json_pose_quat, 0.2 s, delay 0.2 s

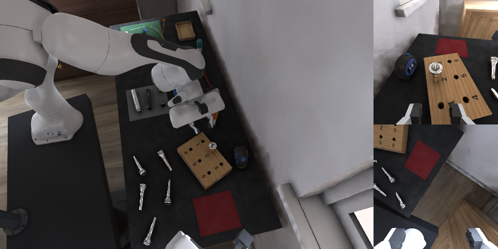R 428 -369 1053, 12 12 -99, 43 -90 -6, 80. L 583 35 889, 5 -85 -53, -100 -5 -1, 36. Camera 411 -332 1630, 14 47 -87, 94 -35 -4
{"right": {"position": [0.428, -0.369, 1.053], "rotation": [0.046, -0.972, -0.218, -0.072], "gripper": 0.080}, "left": {"position": [0.583, 0.035, 0.889], "rotation": [0.332, 0.633, -0.603, 0.354], "gripper": 0.036}}

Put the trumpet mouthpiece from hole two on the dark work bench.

{"right": {"position": [0.428, -0.368, 1.053]}, "left": {"position": [0.585, 0.010, 0.872], "rotation": [0.334, 0.633, -0.603, 0.352]}}
